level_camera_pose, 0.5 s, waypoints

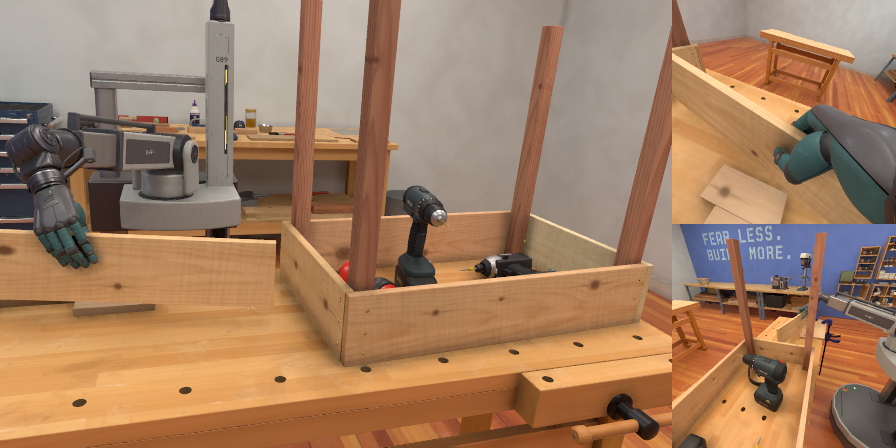R -432 375 928, 40 90 14, 31 1 -95, 11, tips 20 47 117, 21 75 124, 3 71 124, -12 67 120, -27 67 108. Camera 508, 2 30 95, 100 -7 0
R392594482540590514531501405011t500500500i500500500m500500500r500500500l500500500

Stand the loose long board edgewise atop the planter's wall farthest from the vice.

R392581482540590514531501405000t501525481i500486498m501491498r500497499
